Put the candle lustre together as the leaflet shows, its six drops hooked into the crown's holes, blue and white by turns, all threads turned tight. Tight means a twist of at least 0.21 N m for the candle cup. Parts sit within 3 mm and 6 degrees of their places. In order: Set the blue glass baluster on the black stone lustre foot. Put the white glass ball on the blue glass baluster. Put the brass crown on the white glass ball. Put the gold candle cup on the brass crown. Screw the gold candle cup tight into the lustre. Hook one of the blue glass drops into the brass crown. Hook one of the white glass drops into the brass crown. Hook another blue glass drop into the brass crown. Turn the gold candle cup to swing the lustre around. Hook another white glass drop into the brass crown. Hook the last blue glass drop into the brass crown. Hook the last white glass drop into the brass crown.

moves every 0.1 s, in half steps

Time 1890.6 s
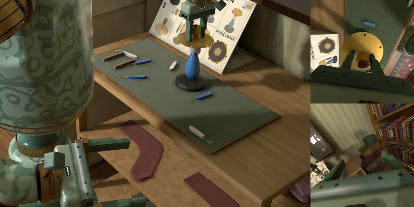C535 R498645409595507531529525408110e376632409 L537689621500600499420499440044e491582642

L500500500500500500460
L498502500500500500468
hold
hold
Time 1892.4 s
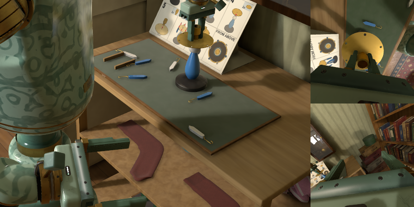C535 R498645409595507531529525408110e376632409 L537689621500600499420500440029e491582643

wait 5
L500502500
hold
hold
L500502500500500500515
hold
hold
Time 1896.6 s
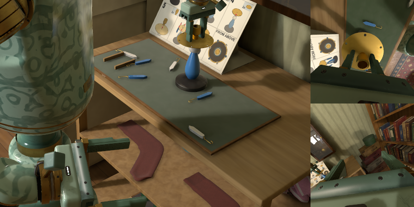C535 R498645409595507531529525408110e376632409 L537689621500600499420500440044e491582642

L498500500500500500460
L498500500500500500460
L500502500498500500471
hold
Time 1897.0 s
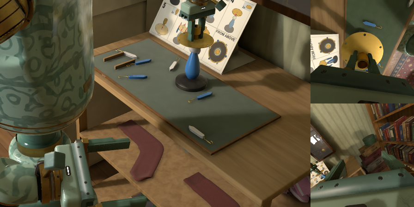C535 R498645409595507531529525408110e376632409 L537689621500600499420500440029e491582642

hold
L500502502500500500500
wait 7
L498502500500500500515
hold
hold
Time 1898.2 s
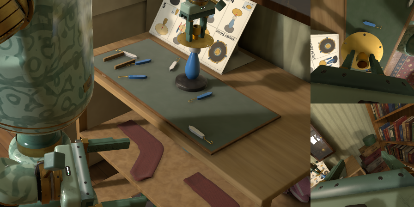C535 R498645409595507531529525408110e376632409 L537689621500600499420500440044e491582642

L500500502
L500500502500500500460
L500500500500500500460
L500500500500500500468
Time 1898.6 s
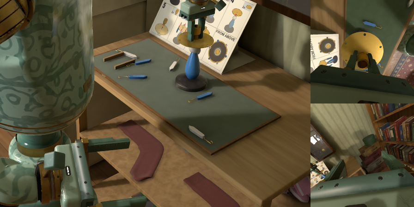C535 R498645409595507531529525408110e376632409 L537689621500600499420500440029e491582642

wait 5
L500502500
hold
hold
L500502500500500500515
hold
hold
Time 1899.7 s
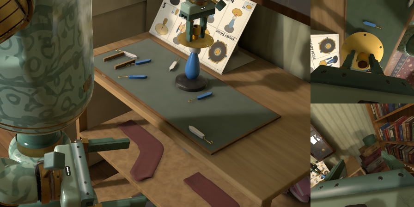C535 R498645409595507531529525408110e376632409 L537689621500600499420500440044e491582642

hold
L500500500500500500460
L500500500500500500460
L500502500500500500468
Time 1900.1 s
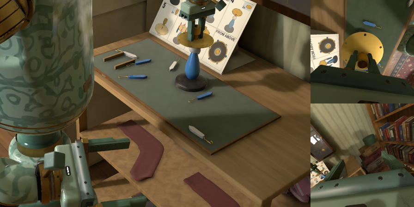C535 R498645409595507531529525408110e376633409 L537689621500600499420500440029e491582642

hold
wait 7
L500502500500500500515
hold
L500500500
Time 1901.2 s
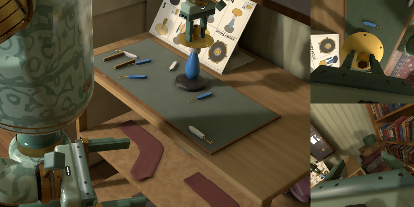C535 R498645409595507531529525408110e376633409 L537689621500600499420500440044e491582642

hold
L498500500500500500460
L498500500500500500460
L500500500500500500460
L500500500498500500490
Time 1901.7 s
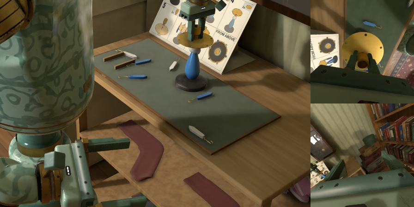C535 R498645409595507531529525408110e376632409 L537689621500600499420500440029e491582642

L500500500500500500490
L500500500500500500490
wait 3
L500502500
hold
hold
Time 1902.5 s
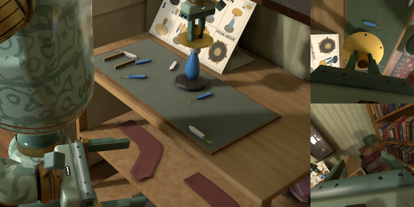C535 R498645409595507531529525408110e376632409 L537689621500600499420500440029e491582642

L500502500500500500515
hold
hold
hold
L498500500500500500460
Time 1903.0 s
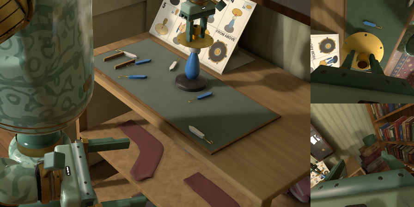C535 R498645409595507531529525408110e376632409 L537689621500600499420500440044e492582642

L498500500500500500460
L500500500498500500464
hold
hold
